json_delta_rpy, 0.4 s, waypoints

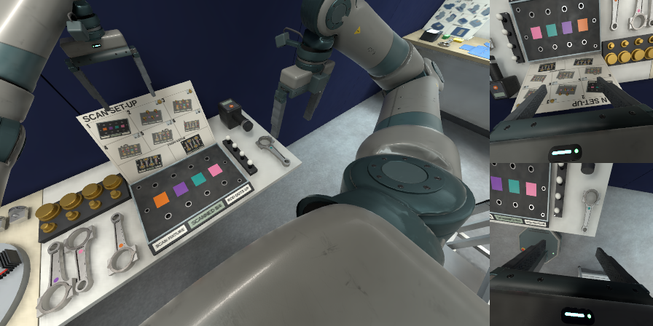R 347 -395 267, 0 1 -100, 0 -100 -1, 128. L 714 -27 299, 0 1 -100, 0 100 1, 128. Base. Head -35 54. Camera 111 -57 598, 49 -33 -81, -58 -82 -1

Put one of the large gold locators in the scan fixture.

{"right": {"position": {"x": 3.0, "y": 7.7, "z": 2.0}, "rotation": {"roll": -0.5, "pitch": 0.2, "yaw": 0.0}}, "left": {"position": {"x": 3.0, "y": 7.7, "z": -2.0}, "rotation": {"roll": -0.6, "pitch": 0.2, "yaw": 0.0}}, "base": {"forward": 0.9, "left": 2.7, "turn_left": 0.0}}
